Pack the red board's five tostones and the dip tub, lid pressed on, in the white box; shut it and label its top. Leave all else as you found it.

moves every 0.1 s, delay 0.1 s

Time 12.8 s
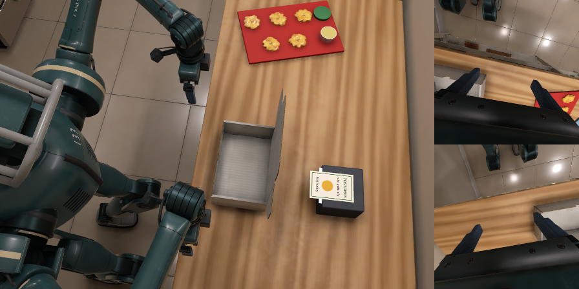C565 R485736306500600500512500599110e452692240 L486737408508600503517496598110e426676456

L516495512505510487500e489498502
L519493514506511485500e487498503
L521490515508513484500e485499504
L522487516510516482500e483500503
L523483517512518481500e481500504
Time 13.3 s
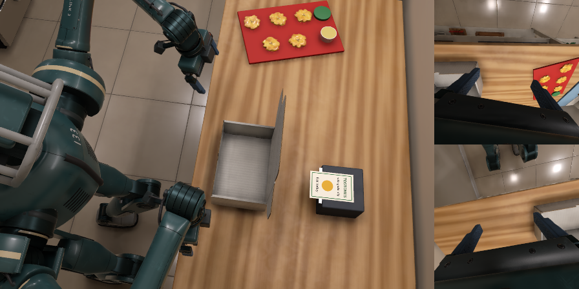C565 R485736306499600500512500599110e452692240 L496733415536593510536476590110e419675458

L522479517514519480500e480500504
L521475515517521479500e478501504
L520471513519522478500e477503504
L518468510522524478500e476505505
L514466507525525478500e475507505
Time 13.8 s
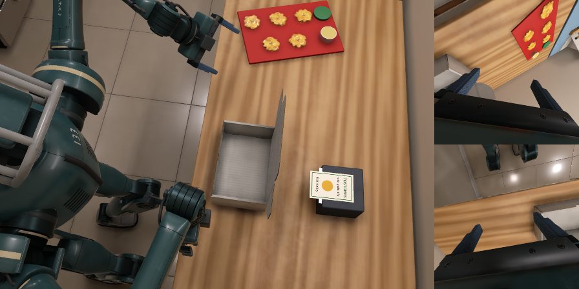C565 R485736306499600500512500599110e452692240 L508719423573567514549434557110e407676460

L510464502528525477500e475510506
L506462497530526477500e475513507
L501461491531526476500e476516507
L497462486532526475500e478520508
L494464480532526474500e483525510
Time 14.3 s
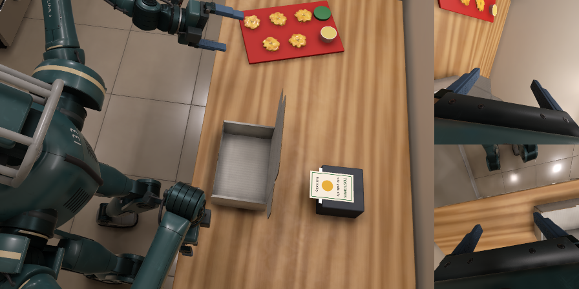C565 R485736306499600500512500599110e452692240 L510698420597524496524403490110e394684464

L491466475531526474500e488529512
L487469471530526472500
L483473467529526470500
L479479463529527470500
L476486461530527469500
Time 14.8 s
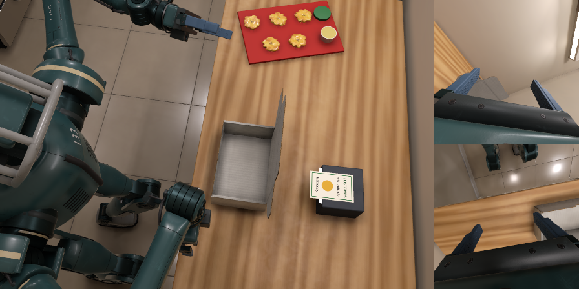C565 R485736306499600500512500599110e452692240 L502683404587488452459429443110e392701470

L471494459530526467500
L468503458531526466500
L466512459532526466500
L465522462532526466500e528518503
L466530466532526466500e530515502
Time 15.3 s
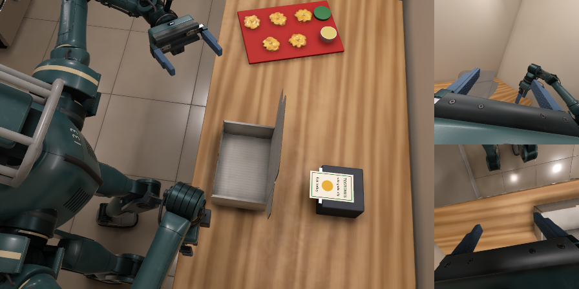C565 R485736306500600500512500599110e452692240 L485686382542488410410506457110e404716473

L468537471532526466500e531510501
L472544478532526467500e530505499
L476547487532525469500
L482548496532525471500
Re500501500 L487547503532525473500e527494495
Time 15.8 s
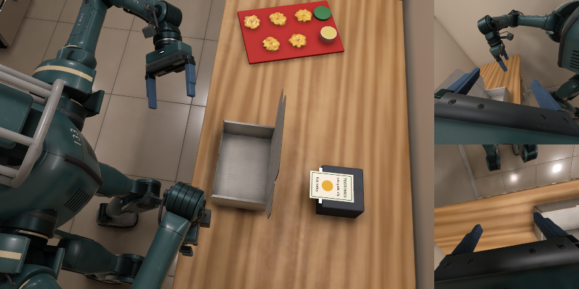C565 R485736306500600500512500599110e452692240 L471709372502533406428566522110e420718472

L493545511531524476500e524489493
L496545519534525475500e522485493
L502538524532522479500e519484493
L505529527529519484500e517485493
L507522530528517487500e515485493
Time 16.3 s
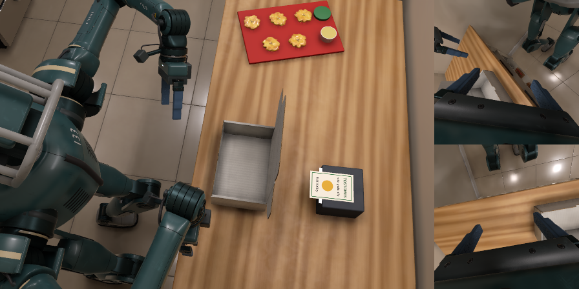C565 R485736306500600500512500599110e452692240 L471730382491580440476557579110e430712469

L509516531526515489500e512484493
L509510531524513491500e509485494
L508506529522511492500e507485494
L508502526520509494500e506486495
L507499524517507496500e505488495
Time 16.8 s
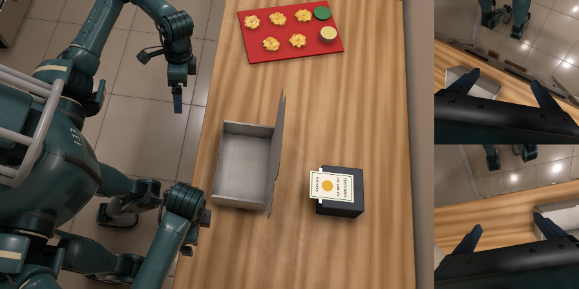C565 R485736306500600500512500599110e452692240 L475735398497598481503519598110e435704466

L506498520514506497500e503490496
L504498516511505497500e502493497
L503498511508503498500e501494498
L502498507505501499500
hold
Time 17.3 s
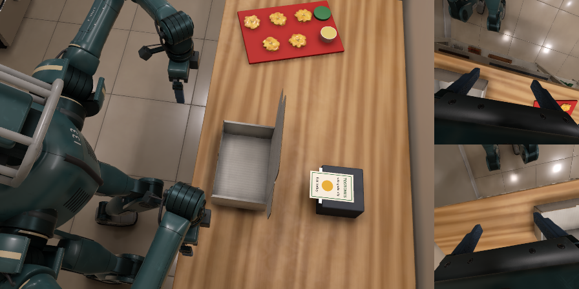C565 R485736306500600500512500599110e452692240 L477734406500600500511500599110e436700465

hold
hold
B501502499
B502506497
B504512494
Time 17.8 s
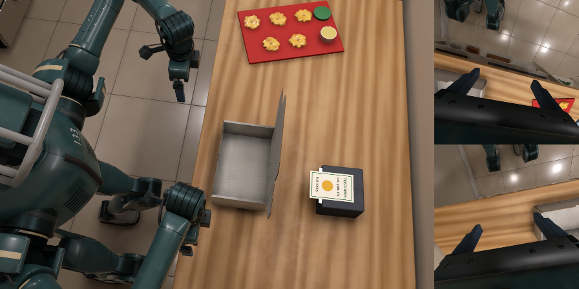C565 R486736306500600500512500599110e452692240 L478734406500600500511500599110e437700465

B506517491
B508523489
B510527487
B512530485
B513533483
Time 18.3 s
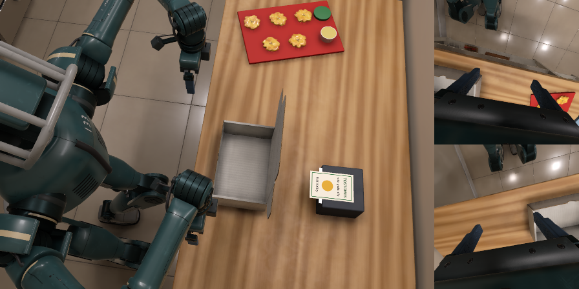C565 R490736314500600500516500599110e454692250 L487734414500600500516500599110e448700475

B513535483
B513536482
B513536482
B513536482
B513534483
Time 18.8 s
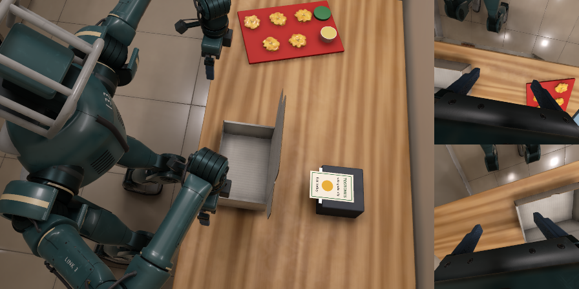C565 R498736325499600500523500597110e457692264 L501734426500600500522500598110e467700489

B512531484
B510528486
B508524488
B507519491
B505514493
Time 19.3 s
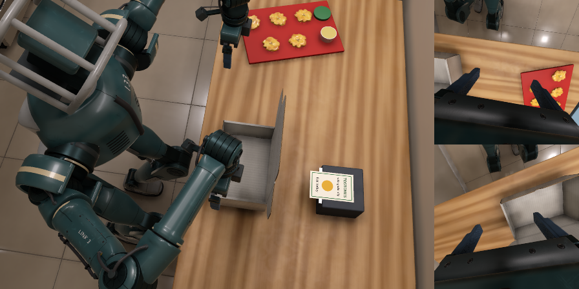C565 R504736334499600500528500596110e460692274 L512734434500600500527500596110e481700498

B503509496
hold
hold
hold
hold
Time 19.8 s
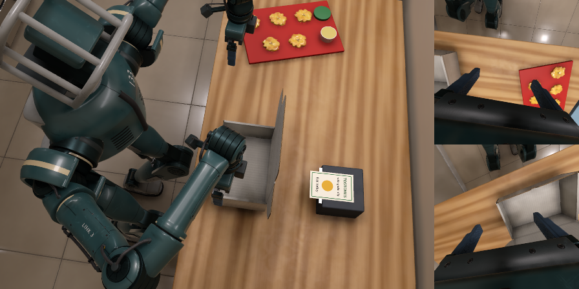C565 R505736335499600500528500596110e461692275 L514734434500600500528500596110e483700500

hold
R494500491500500500460 L506505507500499500463
R487499481500500500460 L514511514500498500500
R480498470500500500460 L522518521500497500500
R475498464500500500460 L528522527500496500500
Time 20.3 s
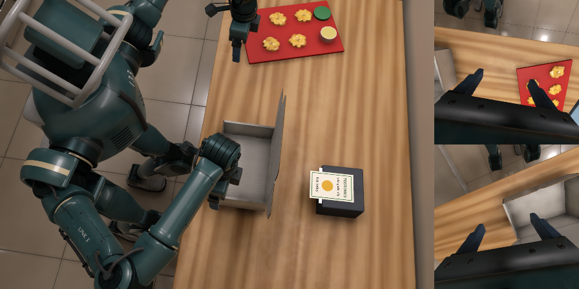C565 R500736327500600500528500596088e454694269 L519738440500600500525500597087e482704502

R473498459500500500460 L532526532500495500500
R472498458500500500460e458509474 L534528535500495500500
R472499458500500500465e456509477 L535529535501495500500
R472499459 L533529534501495500500
R472498458 L529529528
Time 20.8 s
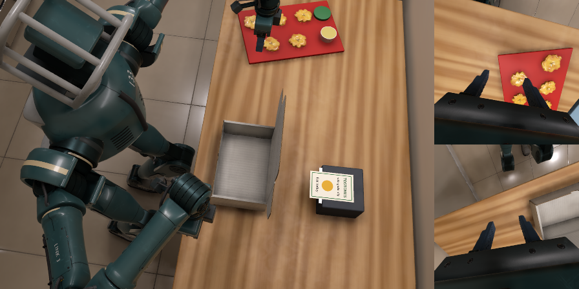C565 R485735305500600500528499596043e432700255 L537753458499600500516500599073e480710504

R472498458 L523528523500498499500
R473498460 L516522516
R476499464 L510515510
R481499473 L506508504
R487499482
